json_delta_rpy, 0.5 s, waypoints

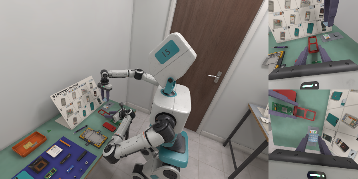R 604 -117 105, 0 0 -100, 99 -11 0, 44. L 510 0 47, 85 -19 -50, -22 -98 0, 47. Base. Camera 89 710 807, 24 -82 -51, -94 -33 9

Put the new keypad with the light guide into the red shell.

{"right": {"grip": 0.33}, "left": {"position": {"x": -0.1, "y": -1.4, "z": -29.8}, "rotation": {"roll": 0.2, "pitch": 0.4, "yaw": -0.1}, "grip": 0.49}}
